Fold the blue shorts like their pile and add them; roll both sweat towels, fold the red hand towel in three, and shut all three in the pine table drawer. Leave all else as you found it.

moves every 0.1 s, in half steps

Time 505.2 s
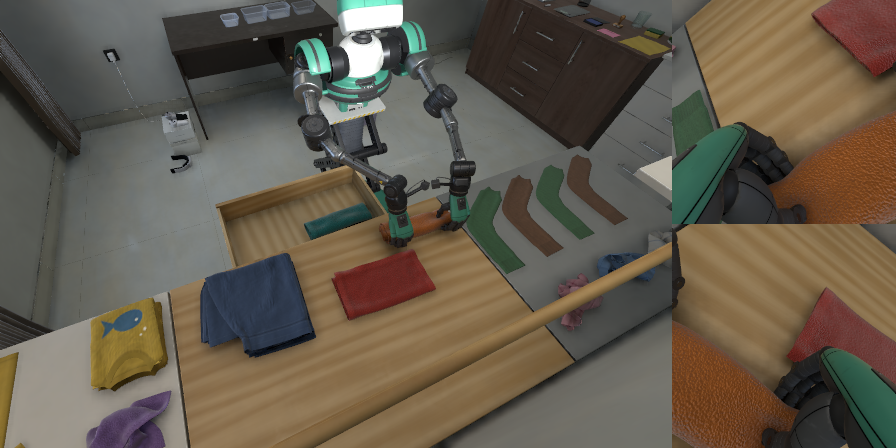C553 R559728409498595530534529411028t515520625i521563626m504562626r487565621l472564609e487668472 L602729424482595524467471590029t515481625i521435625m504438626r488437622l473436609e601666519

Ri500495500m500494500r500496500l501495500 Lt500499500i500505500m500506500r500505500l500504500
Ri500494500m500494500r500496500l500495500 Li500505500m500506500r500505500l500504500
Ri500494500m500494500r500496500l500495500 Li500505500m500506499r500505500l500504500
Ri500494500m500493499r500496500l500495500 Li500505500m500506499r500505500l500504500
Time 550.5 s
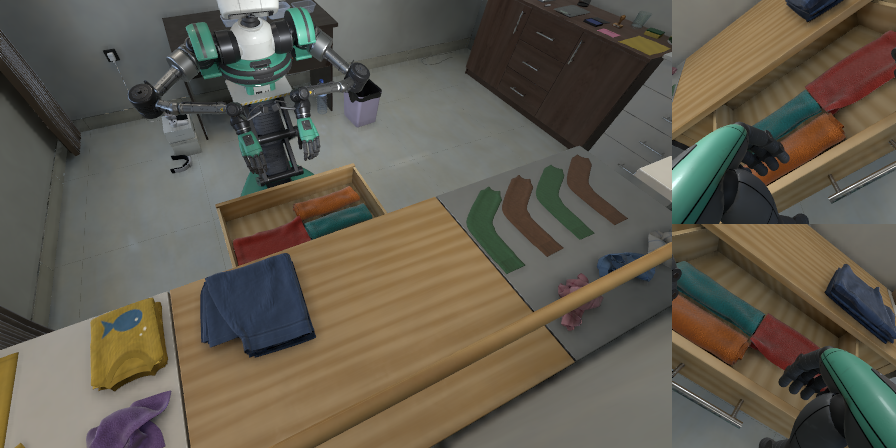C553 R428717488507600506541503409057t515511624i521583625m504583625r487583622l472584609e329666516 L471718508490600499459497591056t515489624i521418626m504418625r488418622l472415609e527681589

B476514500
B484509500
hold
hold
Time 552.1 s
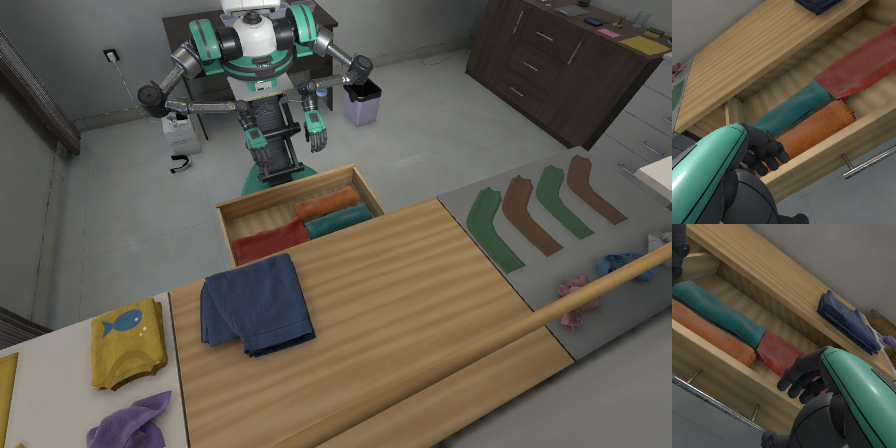C553 R433724501516597482539477411043t515518624i521576625m504576625r487576622l472577609e329672526 L479716518491600498459498591056t515489624i521418626m504418625r488418622l472415609e531680603

R517530523466500488500t500508499i500496499m500498499r500497500 L539492516
R517530523466502488500t500501500i500498500m500498500 L543490518497500500500
R517532523466502488500t500505500i500497500m500498500e520542510 L546490518497500500500
R517534520466502488500t501513498i500492499m500495500 L547490520496500498500
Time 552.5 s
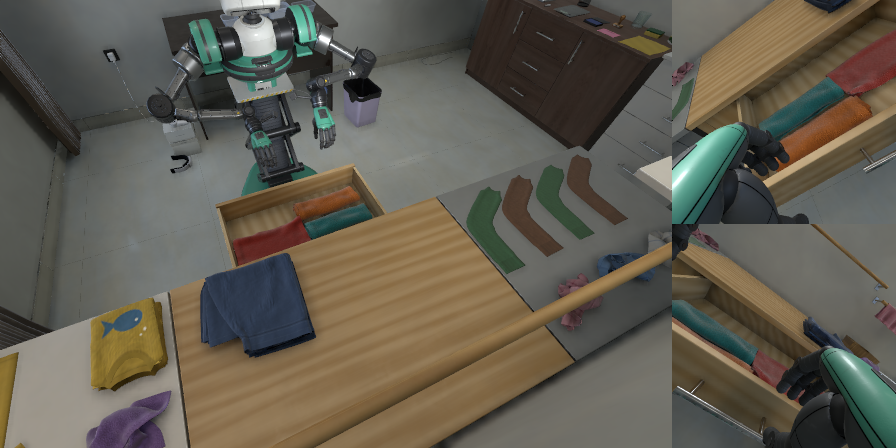C553 R436730504523588459536453419037t515522624i521573625m504574625r487574622l472576609e333682529 L488714522492600496459500591056t515489624i521418626m504418625r488418622l472415609e536676611

R517534517468502487500t500501500i500499500m500500501 L548492522
R516536518468502487500t500496500i500502500m500499500 L552492524497500500500
R515536517466502488500t499492501i500504501m500501500 L555490527496500498500
R516538515466502488500 L560490531
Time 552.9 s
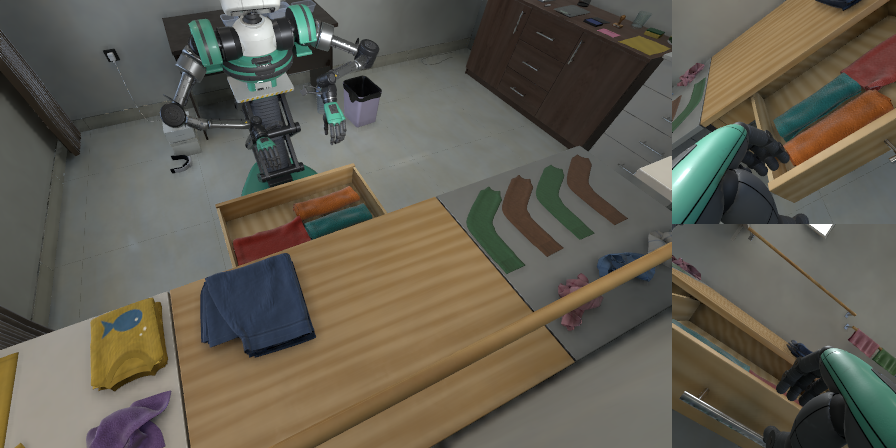C553 R440738507530573439529432433037t515521624i521573625m504573625r487574622l472576609e338692532 L499713527493600494459503591056t515489624i521418626m504418625r488418622l472415609e539671623

R516538515468502487500 L561490532496500498500
R516540515468502487500e545542517 L562488534
R516540515466502488500e549540516 L564490537497500500500
R517540513466502488500 L568490539496500498500
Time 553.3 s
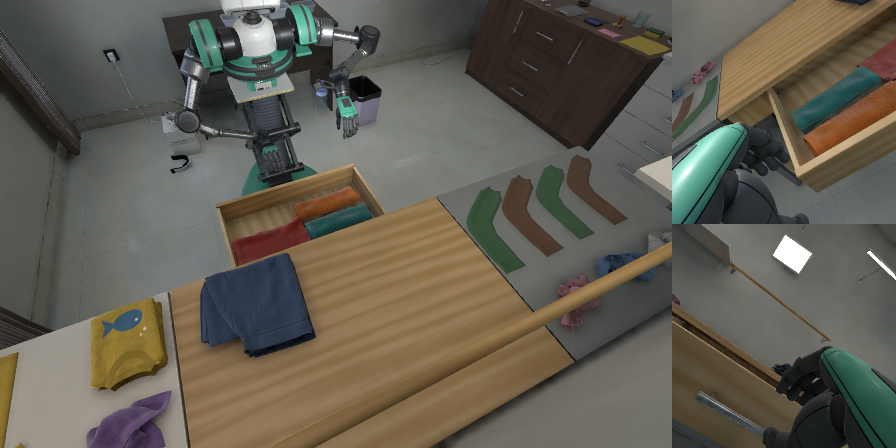C553 R444745510535553423521415451037t515521624i521573625m504573625r487574622l472576609e348701536 L513711534494599491460506591056t515489624i521418626m504418625r488418622l472415609e541662637

R516540511469502488500 L566488536
R511528502481500491500 L542492524
R508514491
R509510478
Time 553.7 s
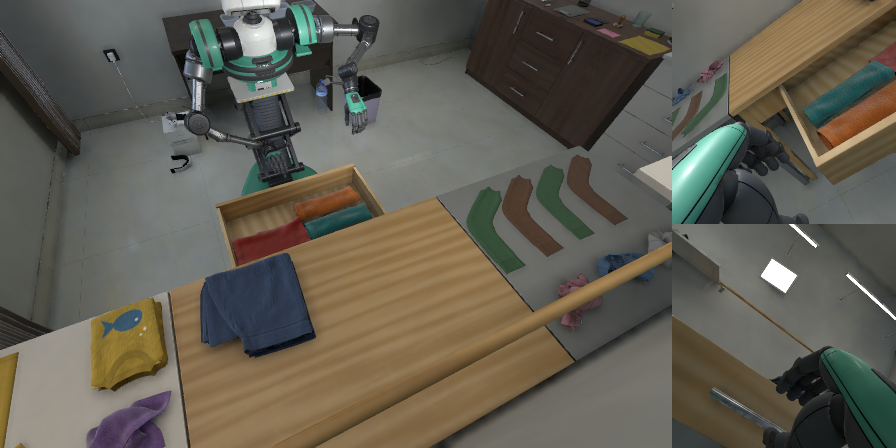C553 R446750509537542417517409462037t515521624i521573625m504573625r487574622l472576609e355706540 L520709538495599490460507591056t515489624i521418626m504418625r488418622l472415609e541655646

R511514474 L499500498
R511514472
R513514473
R513514473
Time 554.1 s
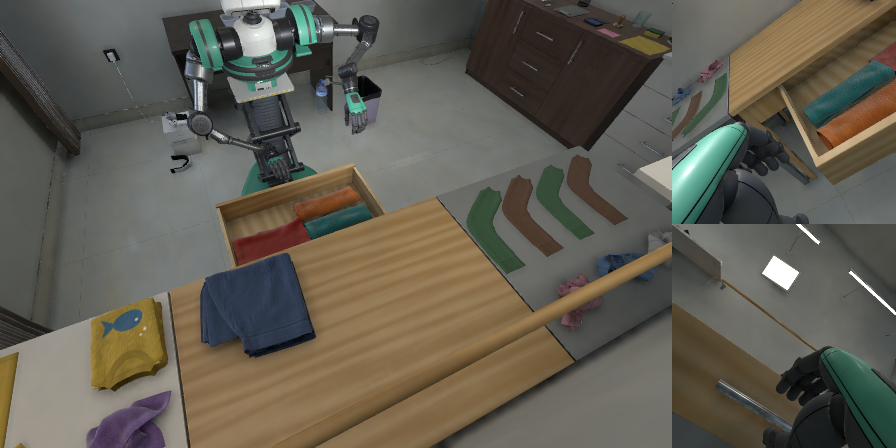C553 R449753503537542417517409461037t515521624i521573625m504573625r487574622l472576609e358707539 L520709538495599490460507591056t515489624i521418626m504418625r488418622l472415609e541655646

R511514474
R509512476
R509510478
R507508485
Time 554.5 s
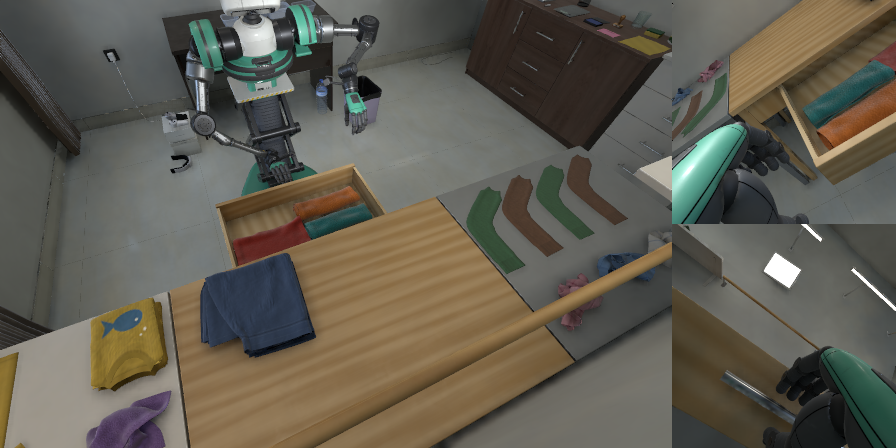C553 R451756499537542417517409461037t515521624i521573625m504573625r487574622l472576609e361707539 L520709538495599490460507591056t515489624i521418626m504418625r488418622l472415609e541655646

R506506491
hold
hold
hold
Rt500505500i500495500m500495500r500494500l500494500
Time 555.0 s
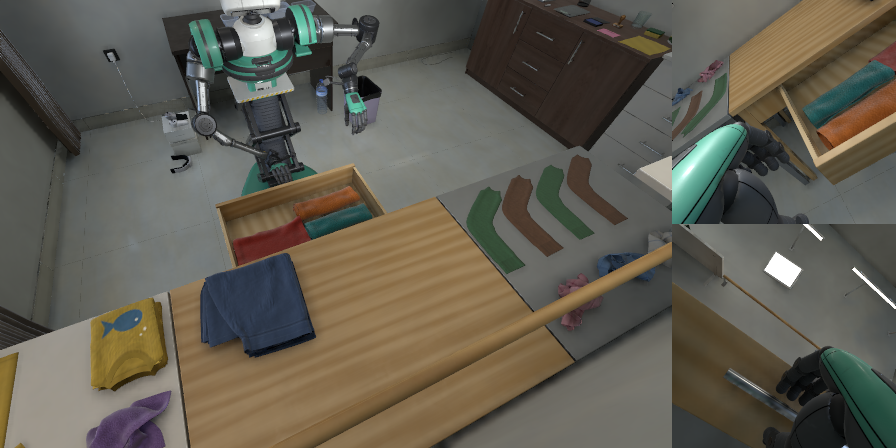C553 R452756497537542417517409461037t515521624i521573625m504573625r487574622l472576609e362707540 L520709538495599490460507591056t515489624i521418626m504418625r488418622l472415609e541655646

hold
Ri500495500r500494500
Rt500503500i500495500m500495500r500494500l500495500
Rt500503500i500495500r500494500l500495500
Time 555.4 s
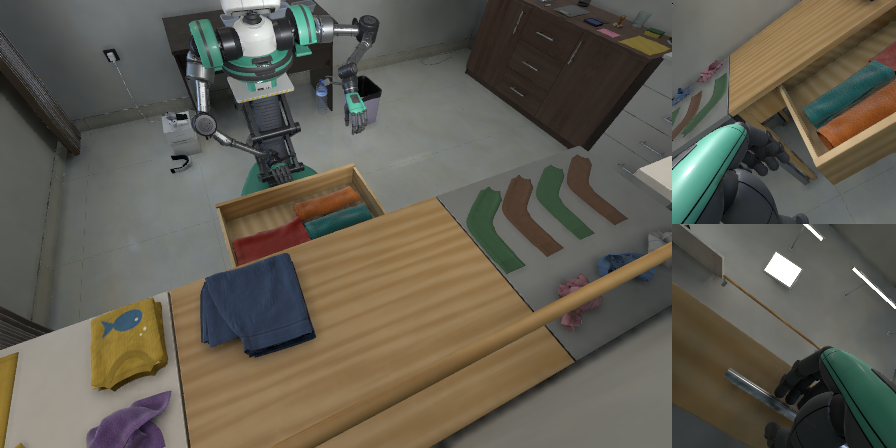C553 R452757497537542417517409461025t515526624i521566626m504567625r487566622l472569609e362707540 L520709538495599490460507591056t515489624i521418626m504418625r488418622l472415609e541655646

Ri500494500m500495500r500494500l500495500
Rt500503500i500494500m500495500r500494500l500495500
Rt500503500i500494500m500495500r500494500l500495500
Rt500504500i500494500m500495500r500494500l500495500
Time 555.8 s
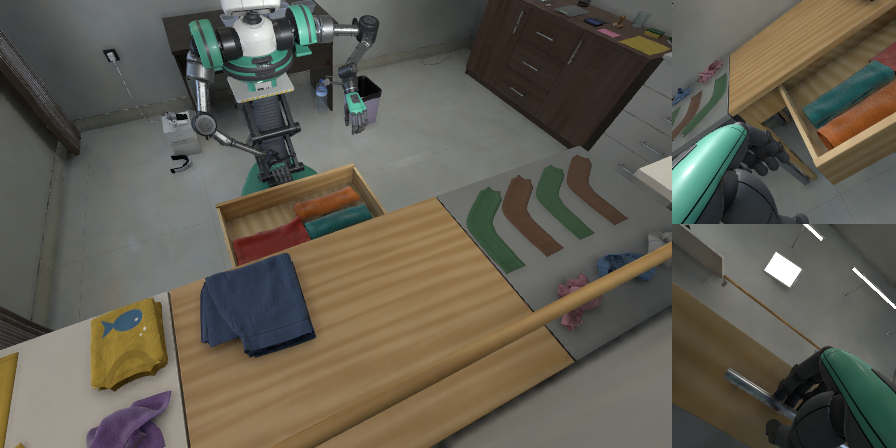C553 R452756497537542417517409461016t515529624i521559626m504561625r487560622l472562609e362707540 L520709538495599490460507591056t515489624i521418626m504418625r488418622l472415609e541655646

Rt500504500i500494500m500495500r500499499l500495500
Rt500504500i500499499m500495500l500495500
Rt500504500m500495500l500495500
Rt500504500i500500499m500500499l500495500
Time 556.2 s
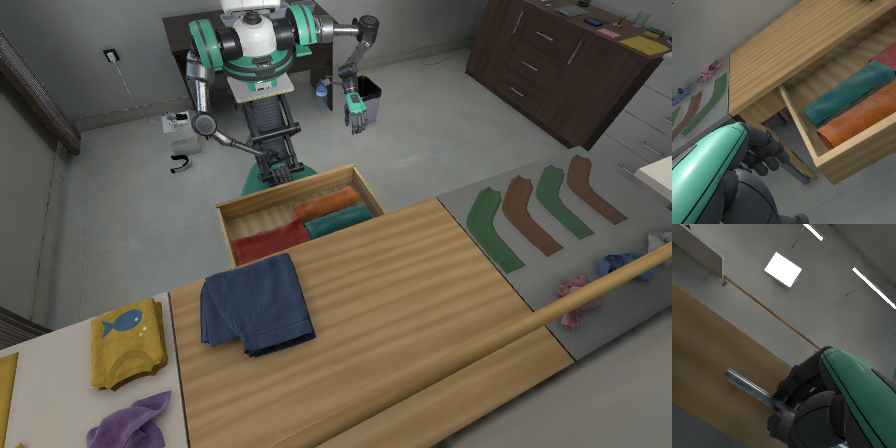C553 R452756497537542417517409461009t515533624i521558625m504557626r487560622l472557609e362707539 L520709538495599490460507591056t515489624i521418626m504418625r488418622l472415609e541655646

Rt500504500m500501499
R498500501t500504500i500501500l501500500
Rt500504500i501500500
Rt500505498i500496499m500498499l501499500
Rt501517493i499489496m500494498r501497499l500498499
Rt503528486i498483493m501491496r501496498l500497499
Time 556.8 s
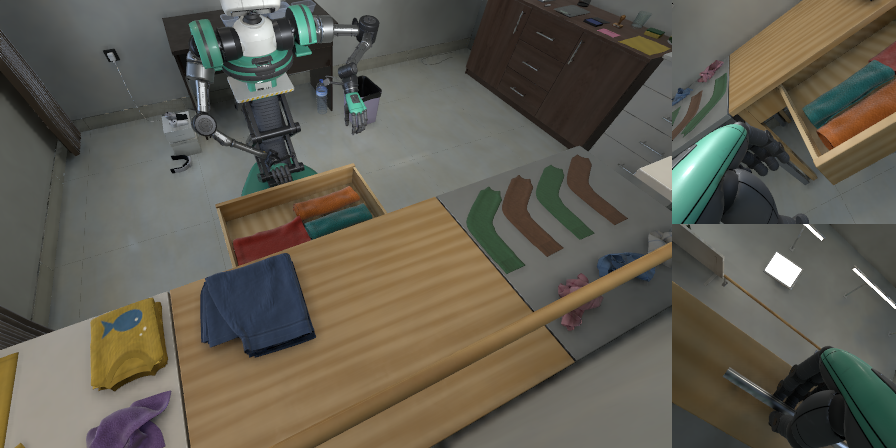C553 R452757497537542417517409461004t516538624i521558625m504558625r487560622l472556610e362707539 L520709538495599490460507591056t515489624i521418626m504418625r488418622l472415609e541655646

Rt504531484i499482492m501490495r501495498l500497499
Rm501491496
Rt504529485
hold
hold
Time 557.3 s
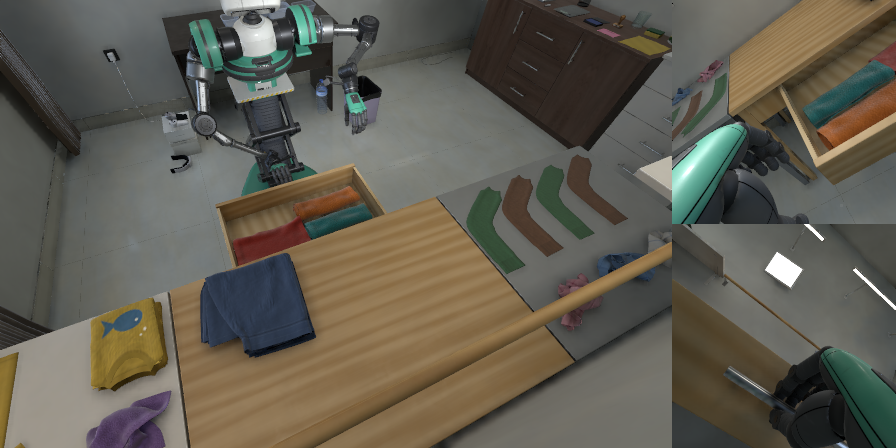C553 R451757497537542417518409462001t516540623i522556625m505556625r488559621l472556609e362707539 L520709538495599490460507591056t515489624i521418626m504418625r488418622l472415609e541655646

Rl499496499
hold
hold
hold
Rr500497499l500497499
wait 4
B501500500
B502500500
B504500500
B505500500
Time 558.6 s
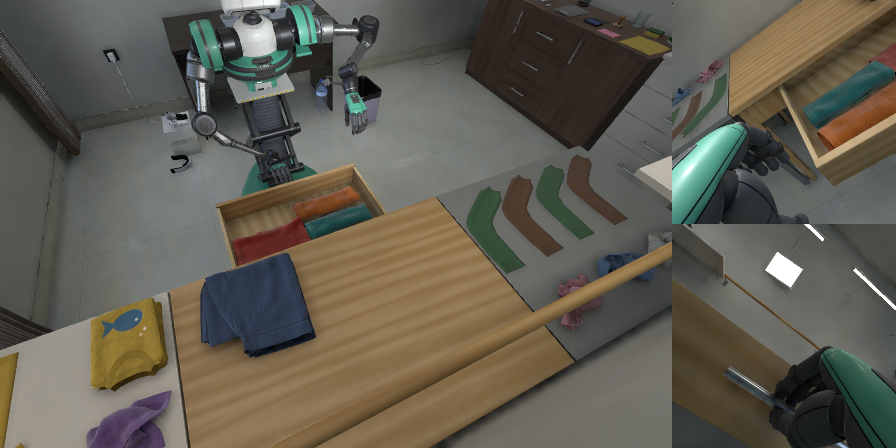C553 R452757497537542417518409461001t516540623i522556624m505556625r488558621l473555609e362707539 L521709538495599490460507591056t515489624i521418626m504418625r488418622l472415609e541655645

R502498499 B506500500
B507500500
R502498493500500497500i498487495m500496498r500498499 B508500500
Ri498490496m499499500r500499500l501495499 B509500500
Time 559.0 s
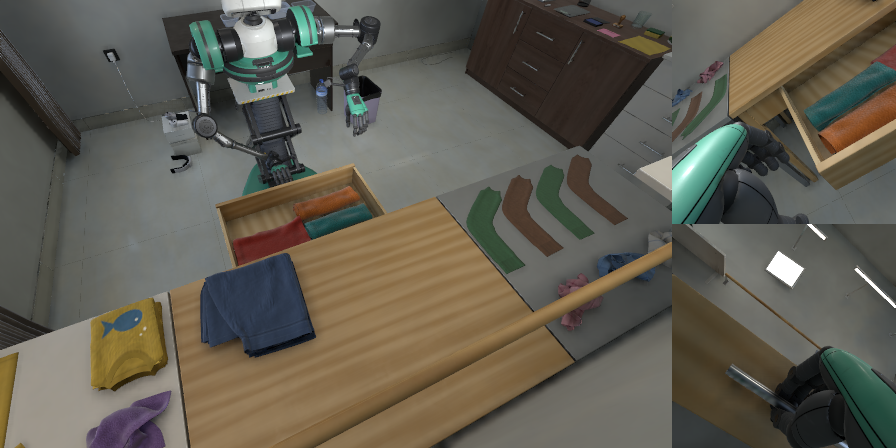C553 R453757495536543417518410461000t516542622i522550623m505550622r488556620l472556609e364708537 L522709535495599490460507591056t515489624i521418626m504418625r488418622l472415609e542655643

Rt504528485i498489495m500498499l501497499 B510500500
Rt504527486 B510500500
Rr500499500 B510500500
B511500500
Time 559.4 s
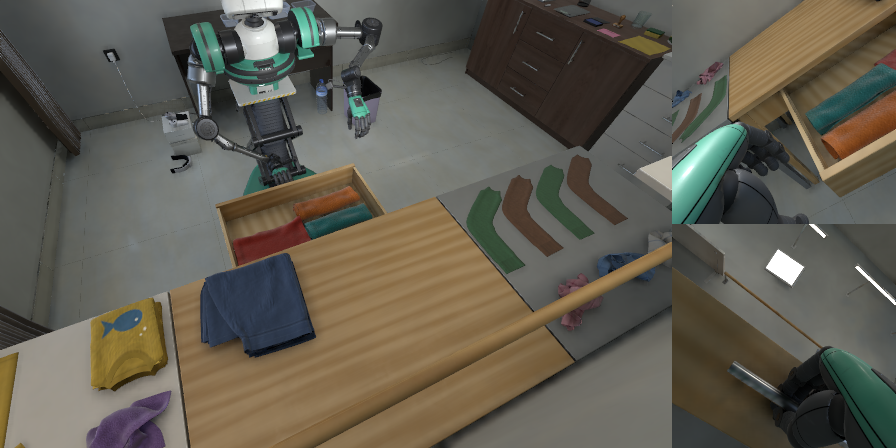C553 R454758491537542417517409461000t514544622i521550623m505550622r488555620l473553608e365708533 L524709531495599490460507591056t515489624i521418626m504418625r488418622l472415609e544655639

B511500500
Rr500499500 B511500500
R509490481 B511500500
B511500501
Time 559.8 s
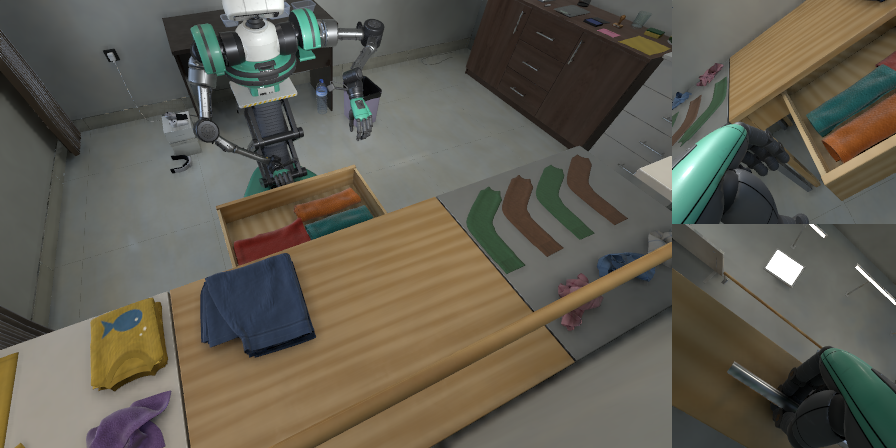C553 R455758488537542417517409462000t514543622i521549622m505549621r488554620l473553608e367708529 L525709527495599490460507591056t515489624i521418626m504418625r488418622l472415609e546655635

Rr500499500 B510500501
B509500500
B509500500
Rr500499500 B508500500
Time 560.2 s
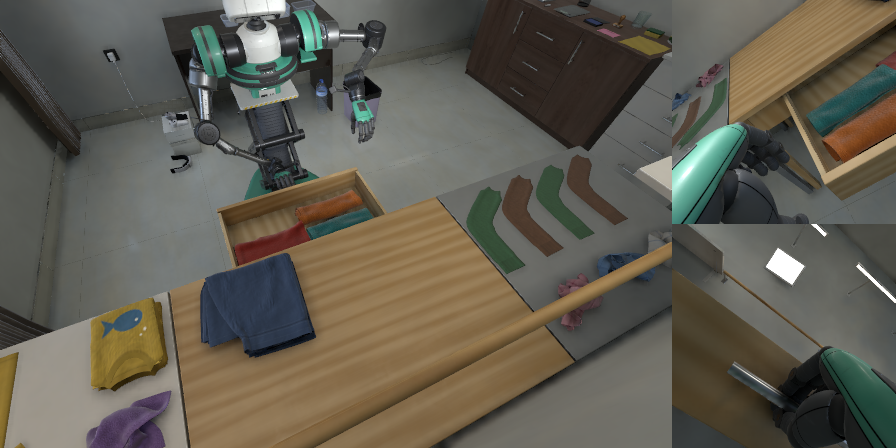C553 R457758484537542417517409462000t514543622i521549622m505549621r488553620l473553608e369708525 L527709523495599490460507591056t515489624i521418626m504418625r488418622l472415609e547655631

B507500500
B505500500
Rr500499500 B504500500
B503500500
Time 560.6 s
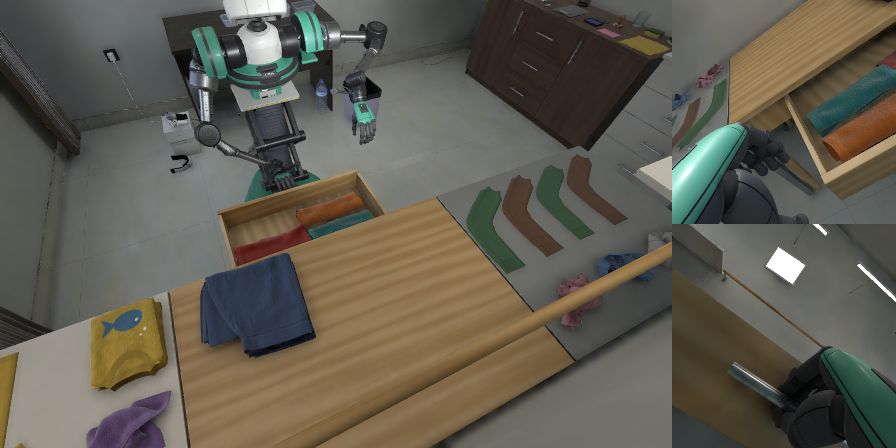C553 R458758482537542417517409462000t514543622i521549622m505549621r488552620l473553608e370708523 L528709521495599490460507591056t515489624i521418626m504418625r488418622l472415609e548655629

hold
Rr500499500
B503500500
B506500500
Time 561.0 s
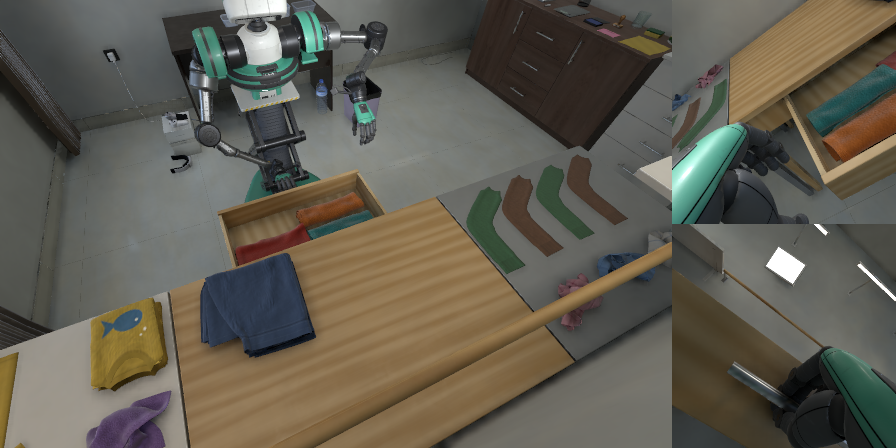C553 R458758482537542417517409462000t514543622i521549622m505549621r488551620l473553608e370708523 L528709521495599490460507591056t515489624i521418626m504418625r488418622l472415609e549655628

Rr500499500 B509500500
B511500500
B513500500
Rr500499500 B514500500
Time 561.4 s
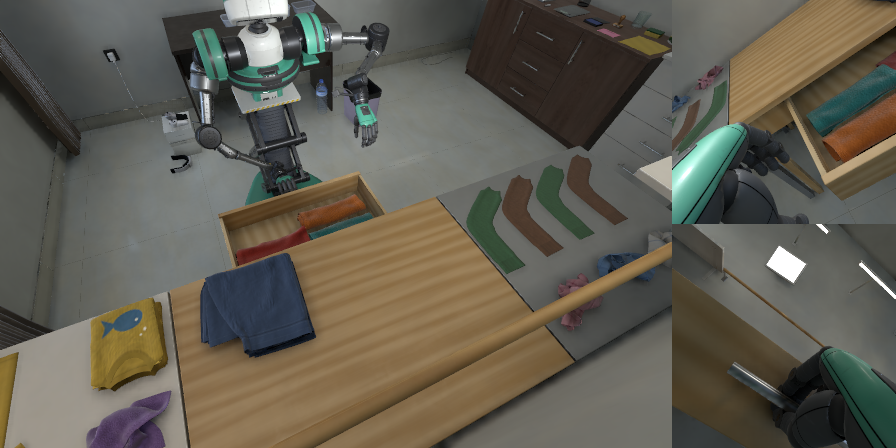C553 R460758478537542417517409462000t514543622i521549622m505549621r488550620l473553608e372708519 L530709516495599490460507591056t515489624i521418626m504418625r488418622l472415609e550655624

B514500500
B512500500
Rr500499500 B510500500
B507500500
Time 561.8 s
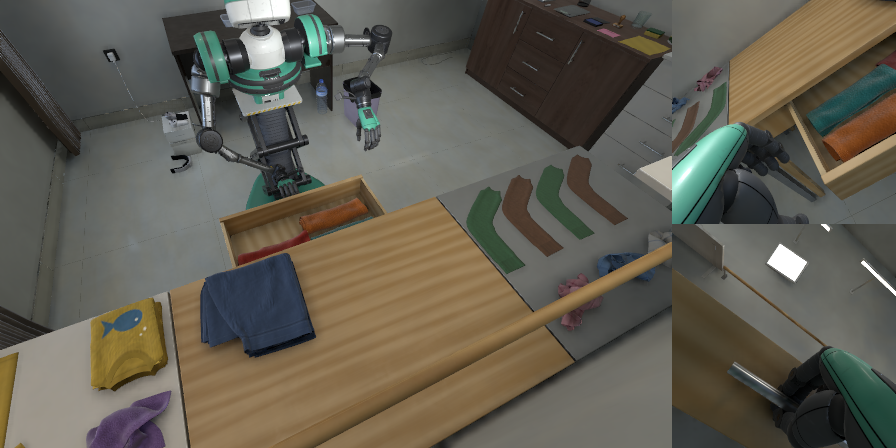C553 R462758472537542417517409462000t514543622i521549622m505549621r488549620l473553608e374708514 L532709511495599490460507591056t515489624i521418626m504418625r488418622l472415609e553655619

hold
Rr500499500 B501500500
B501501500
B502501500
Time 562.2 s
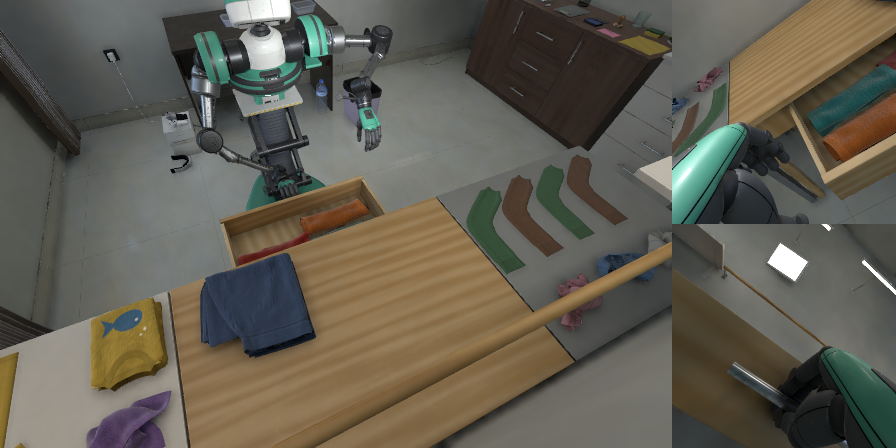C553 R463758472537542417517409462000t514543622i521549622m505549621r488548620l473553608e375708513 L532709511495599490460507591056t515489624i521418626m504418625r488418622l472415609e553655618

Rr500499500 B503500500
B505499500
B506500500
B507500500
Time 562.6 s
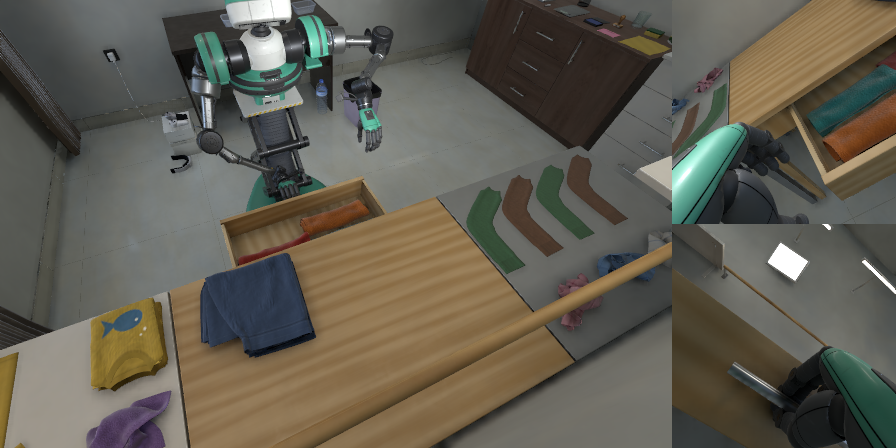C553 R463758470537542417517409462000t514543622i521549622m505549621r488547620l473553608e375708511 L533709509495599490460507591056t515489624i521418626m504418625r488418622l472415609e554655617

Rr500501500 B507500500
B508500500
B508500500
Rr500499500 B509500501
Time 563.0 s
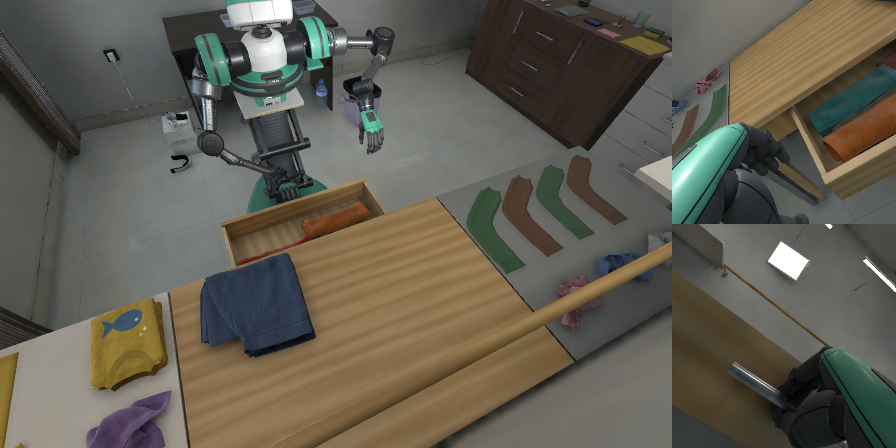C553 R465758467537542417517409462000t514543622i521549622m505549621r488548620l473553608e376708508 L535709506495599490460507591056t515489624i521418626m504418625r488418622l472415609e555655614

B510500501
B511500500
Rr500501500 B511500500
B511500500
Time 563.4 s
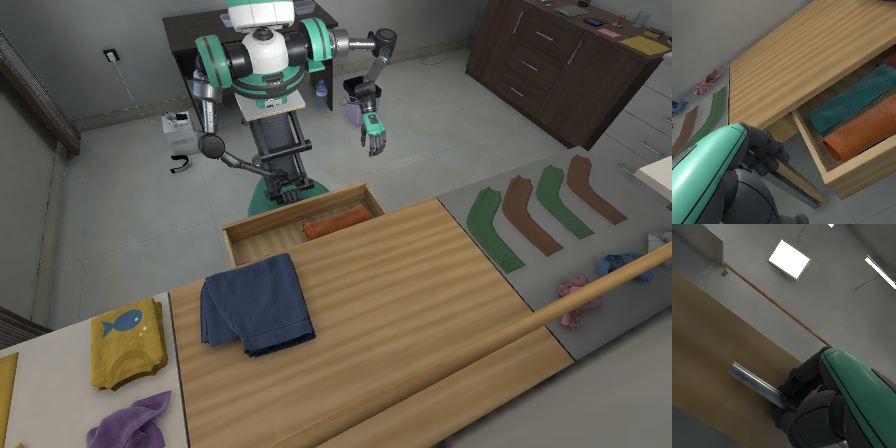C553 R466758463537542417517409462000t514543622i521549622m505549621r488547620l473553608e378708504 L536709502495599490459507591056t515489624i521418626m504418625r488418622l472415609e557655610

B511500500
Rr500499500 B511500500
B510500500
B510500500
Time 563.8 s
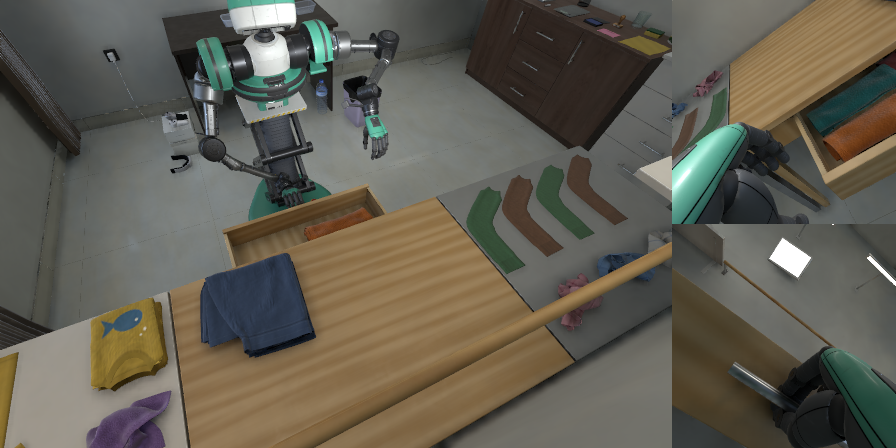C553 R468758459537542417517409462000t514543622i521549622m505549621r488548620l473553608e380708500 L538709498495599490459507591056t515489624i521418626m504418625r488418622l472415609e559655606

Rr500501500 B511500500
B511500500
B510500500
Rr500499500 B509500500
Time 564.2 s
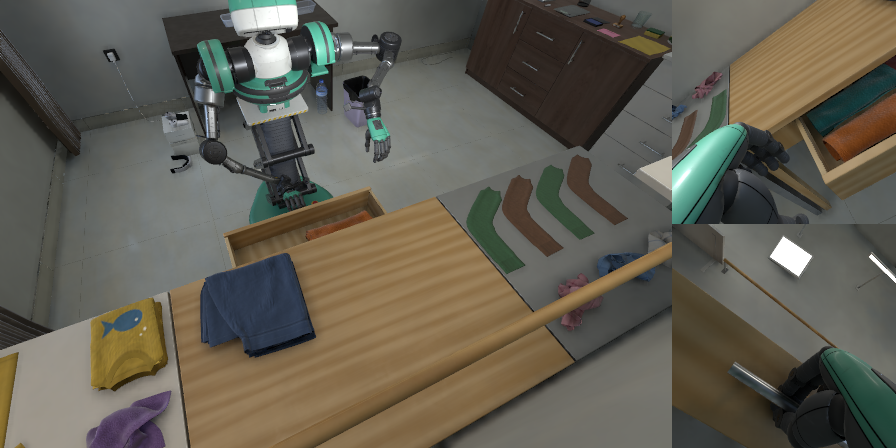C553 R470758455537542417517409462000t514543622i521549622m505549621r488548620l473553608e382708496 L540709494495599490459507591056t515489624i521418626m504418625r488418622l472415609e561655602

B508500500
B507500500
Rr500501500 B507500500
B506500500
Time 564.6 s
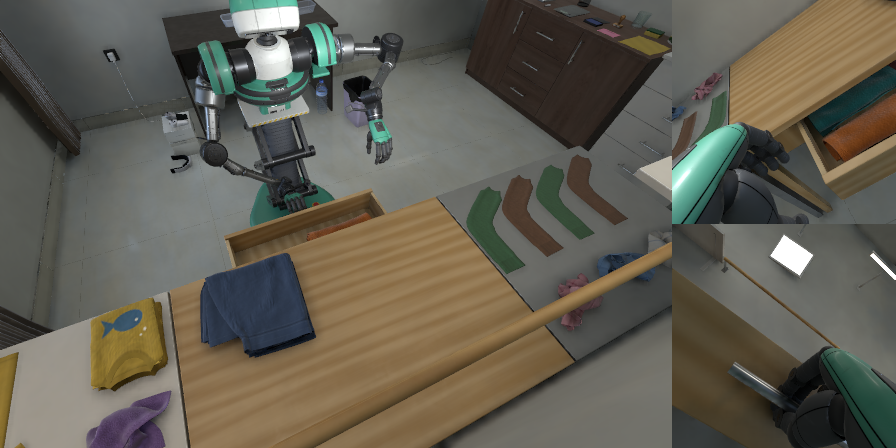C553 R471758452537542417517409462000t514543622i521549622m505549621r488547620l473553608e383708493 L541709491495599490459507591056t515489624i521418626m504418625r488418622l472415609e562655599

B505500500
Rr500499500 B504500500
B503500500
hold
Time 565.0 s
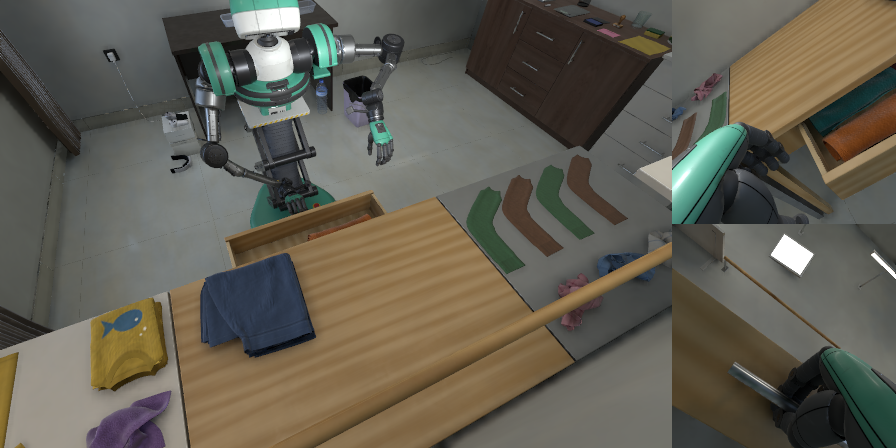C553 R472758450537542417517409462000t514543622i521549622m505549621r488548620l473553608e384708491 L542709489495599490459507591056t515489624i521418626m504418625r488418622l472415609e563655597

Rr500501500
B501500500
hold
Rr500499500
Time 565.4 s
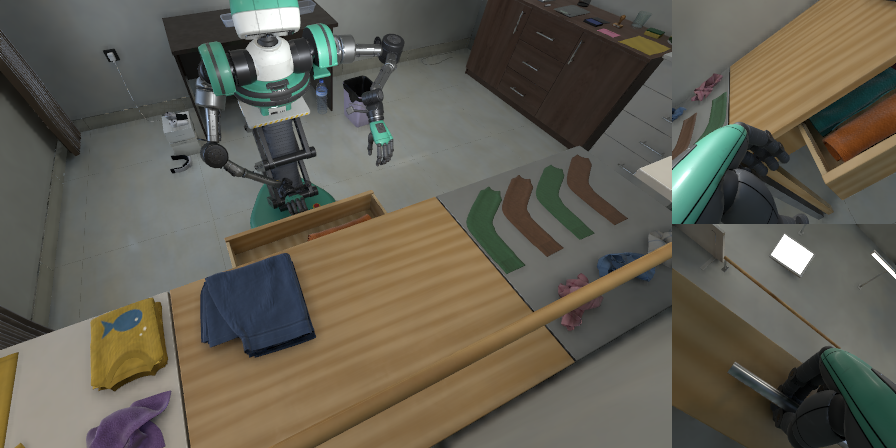C553 R472758450537542417517409462000t514543622i521549622m505549621r488548620l473553608e384708491 L542709489495599490460507591056t515489624i521418626m504418625r488418622l472415609e563655597

B501500500
B502500500
Rr500501500 B502500500
B502500500
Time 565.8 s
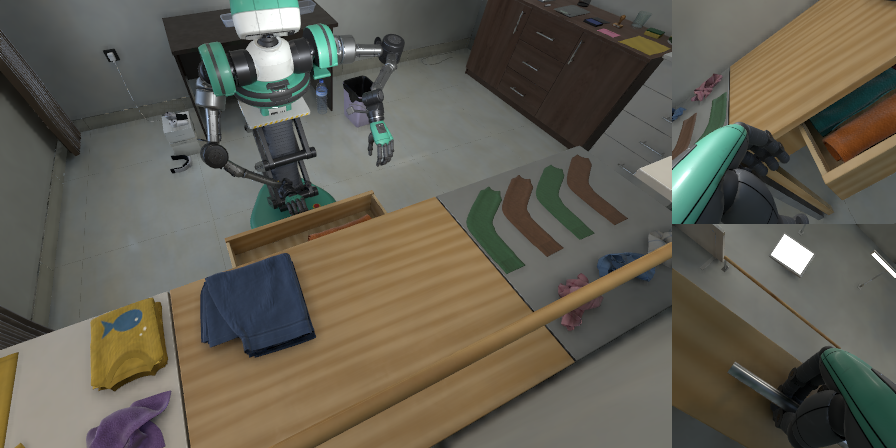C553 R472758449537542417517409462000t514543622i521549622m505549621r488547620l473553608e384708491 L542709489495599490460507591056t515489624i521418626m504418625r488418622l472415609e563655596

B503500500
Rr500499500 B503500500
B504500500
B504501500
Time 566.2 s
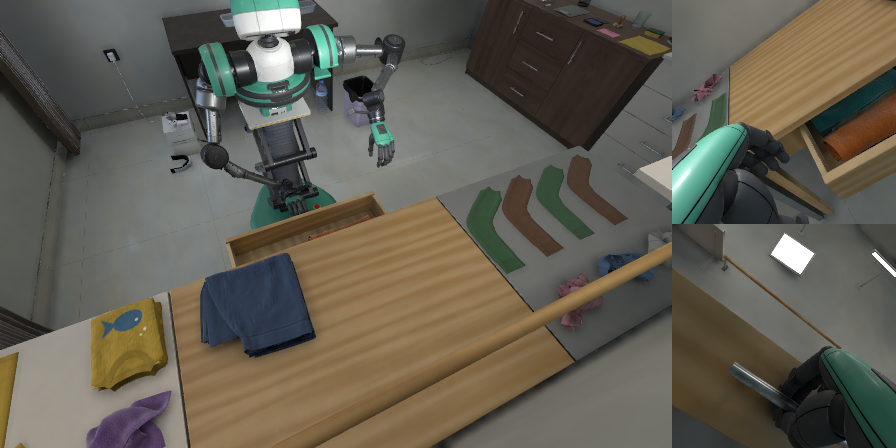C553 R473758448537542417517409462000t514543622i521549622m505549621r488548620l473553608e385708489 L543709487495599490460507591056t515489624i521418626m504418625r488418622l472415609e563655595

Rr500501500 B504501500
B504500500
B504500501
Rr500499500 B505500501
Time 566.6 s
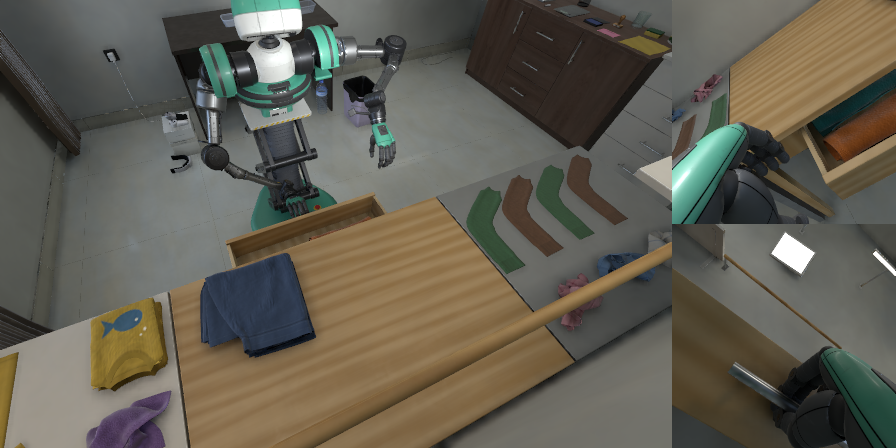C553 R474758447537542417517409462000t514543622i521549622m505549621r488548620l473553608e386708488 L544709486495599490459507591056t515489624i521418626m504418625r488418622l472415609e564655594

B505500500
B505500500
Rr500501500 B505500500
B505500500
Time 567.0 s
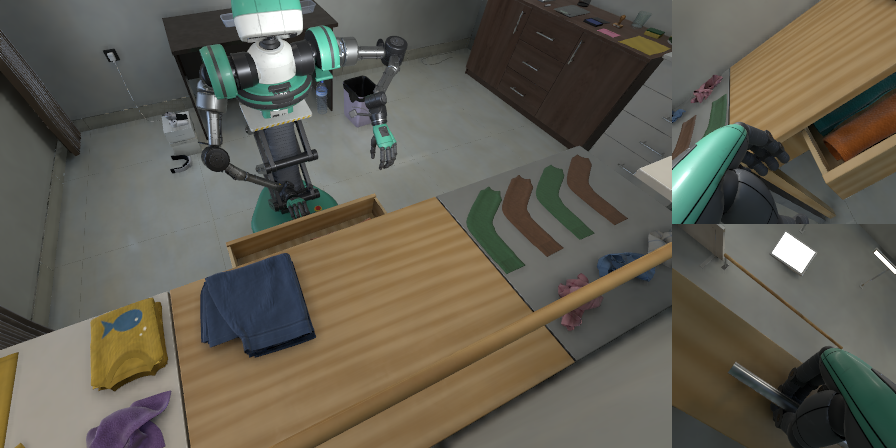C553 R475758445537542417517409462000t514543622i521549622m505549621r488547620l473553608e386708486 L545709484495599490459507591056t515489624i521418626m504418625r488418622l472415609e565655592

B505500500
Rr500499500 B506500500
B506500500
B506500500
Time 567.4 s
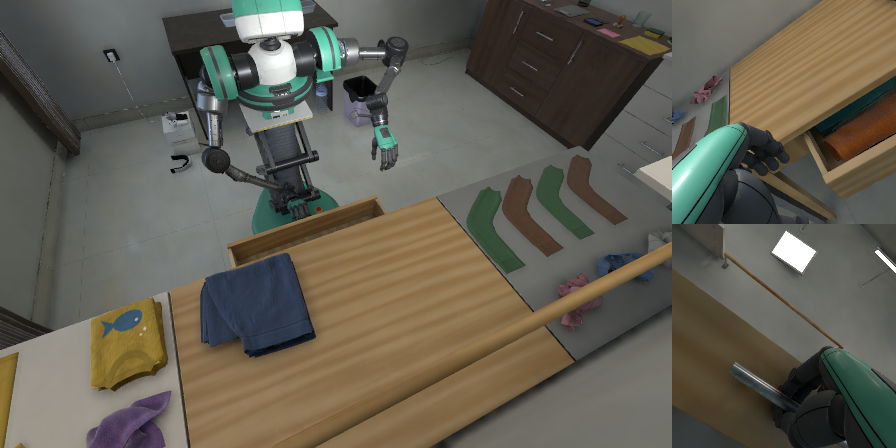C553 R475758442537542417517409462000t514543622i521549622m505549621r488548620l473553608e387708484 L546709482495599490459507591056t515489624i521418626m504418625r488418622l472415609e566655589

Rr500501500 B506500500
B506500500
B505500500
Rr500499500 B505500500
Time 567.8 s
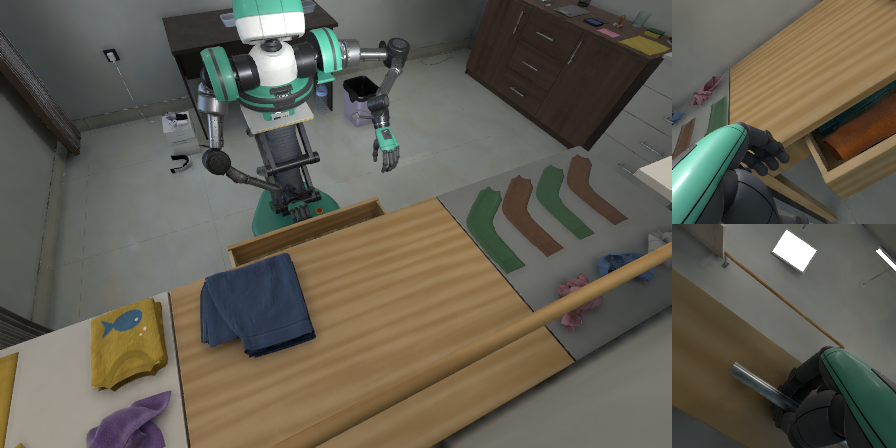C553 R476758440537542417517409462000t514543622i521549622m505549621r488548620l473553608e388708481 L547709480495599490459507591056t515489624i521418626m504418625r488418622l472415609e567655587

B505500500
B505500500
Rr500501500 B505500500
Rr500502501 B505500500
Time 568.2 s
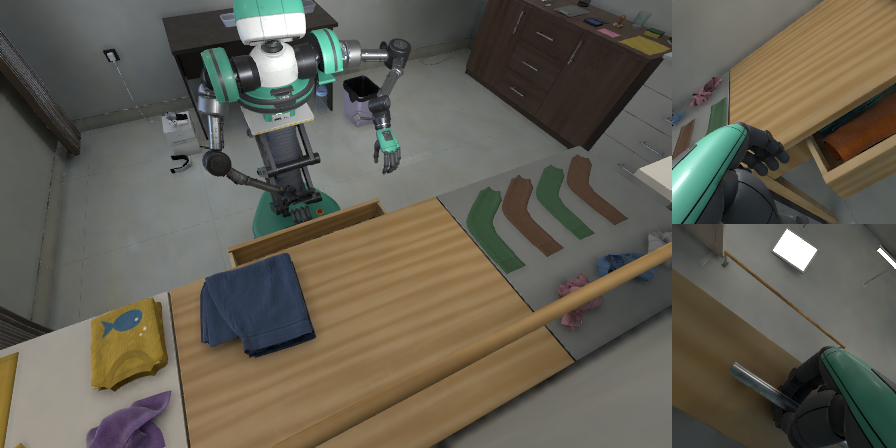C553 R477758438537542417517409462000t514543622i521549622m505549621r488547620l473553608e389708480 L547709478495599490459507591056t515489624i521418626m504418625r488418622l472415609e568655585

B505500500
Rr500499500 B505500500
Rr500499499 B505500500
B504500500
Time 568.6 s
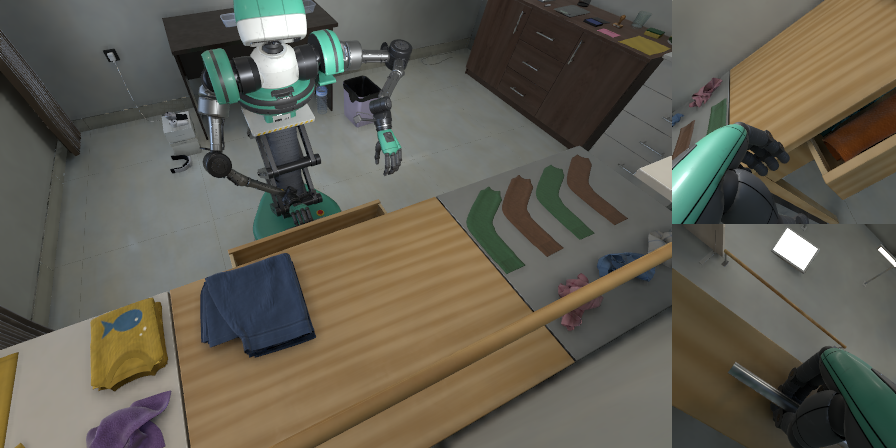C553 R478758436537542417517409462000t514543622i521549622m505549621r488548620l473553608e390708478 L548709476495599490459507591056t515489624i521418626m504418625r488418622l472415609e569655583

Rr500501500 B504500500
Rr501500500 B503500500
Rr500499500 B503500500
B503500500
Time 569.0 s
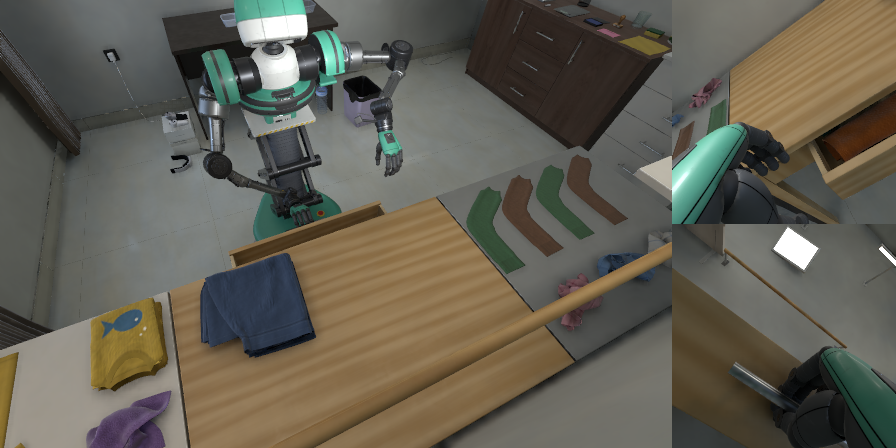C553 R479758435537542417517409462000t514543622i521549622m505549621r488548620l473553608e391708476 L549709474495599490460507591056t515489624i521418626m504418625r488418622l472415609e569655582

hold
Rr500501500 B502500500
Rr500502501
B502500500
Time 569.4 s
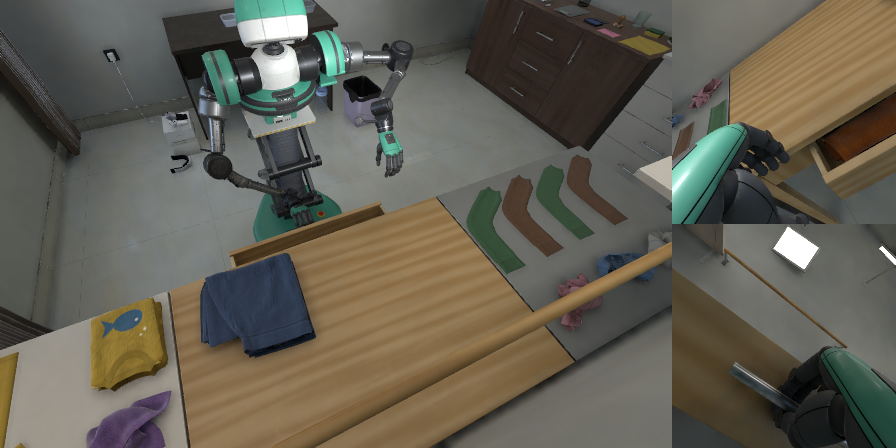C553 R479758434537542417517409462000t514543622i521549622m505549621r488548620l473553608e391708476 L549709474495599490460507591056t515489624i521418626m504418625r488418622l472415609e570655581

Rr500499500
Rr500499499
hold
Rr500501500 B502500500
